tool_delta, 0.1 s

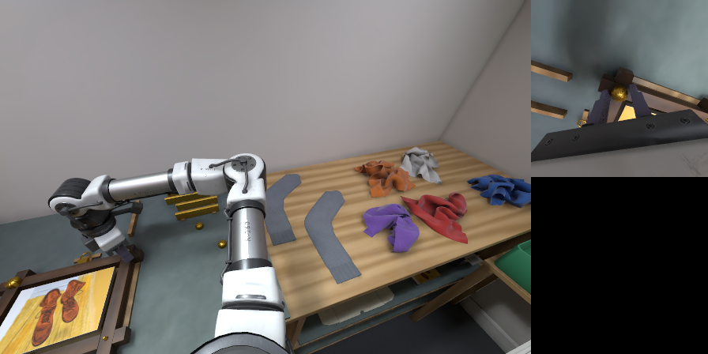R -401 524 297, 1 100 0, 77 -1 -64, 36. Base. Camera 1429, 0 64 77, 100 0 0

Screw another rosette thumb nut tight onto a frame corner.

R500500500500501438500 B500500500
